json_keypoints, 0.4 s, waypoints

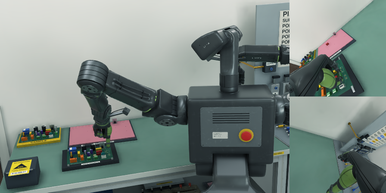R 458 -38 1054, 0 0 -100, 97 -26 0, 96, tips 15 -12 123, 21 106 124, 4 106 125, -13 107 122, -28 104 102. L 209 512 891, 0 -1 -100, -94 -34 0, 4, tips 15 -32 124, 16 -59 126, 6 -44 69, -10 -41 61, -21 -40 55. Base. Camera -1204 83 1559, 94 17 -30, 15 -99 -7
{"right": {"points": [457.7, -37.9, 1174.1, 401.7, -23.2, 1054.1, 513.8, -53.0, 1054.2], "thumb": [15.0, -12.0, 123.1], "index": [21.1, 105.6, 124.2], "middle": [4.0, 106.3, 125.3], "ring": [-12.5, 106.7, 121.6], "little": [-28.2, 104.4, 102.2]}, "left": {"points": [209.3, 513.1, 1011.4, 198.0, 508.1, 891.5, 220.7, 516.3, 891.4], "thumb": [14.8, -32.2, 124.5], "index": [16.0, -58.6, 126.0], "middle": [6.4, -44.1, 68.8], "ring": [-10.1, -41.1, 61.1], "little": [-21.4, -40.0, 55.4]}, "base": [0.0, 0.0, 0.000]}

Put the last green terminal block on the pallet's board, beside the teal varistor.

{"right": {"points": [458.5, -38.2, 1173.6, 402.4, -23.4, 1053.7, 514.5, -53.3, 1053.6]}, "left": {"points": [209.3, 513.8, 1010.2, 198.8, 509.7, 890.3, 217.6, 516.7, 890.1], "thumb": [16.8, -37.3, 123.5], "index": [16.1, -53.3, 123.9], "middle": [6.3, -44.1, 67.8], "ring": [-10.2, -41.2, 60.9], "little": [-21.0, -40.1, 55.4]}, "base": [-0.1, 0.1, 0.000]}
